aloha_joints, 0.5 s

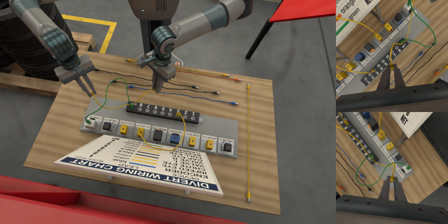R joints 117 40 -108 85 -72 83 8, 696 -272 1056, 13 9 -99, 55 -84 0, 13. L joints 114 17 -103 82 -69 78 14, 678 15 1052, 12 -12 -99, -75 -67 -1, 13. Torso joints 631. Base. Camera 1110 38 1773, -40 3 -92, 2 100 2
[1.991, 0.290, -1.804, 1.427, -1.209, 1.361, 0.244, 0.10, 2.037, 0.705, -1.885, 1.482, -1.250, 1.442, 0.145, 0.10, 0.631, 0.000, 0.000, 0.000]

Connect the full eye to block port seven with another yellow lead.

[1.979, 0.375, -1.956, 1.811, -1.854, 0.834, 1.053, 0.00, 1.933, 0.648, -1.927, 1.641, -1.746, 0.880, 0.765, 0.00, 0.631, 0.000, 0.000, 0.000]
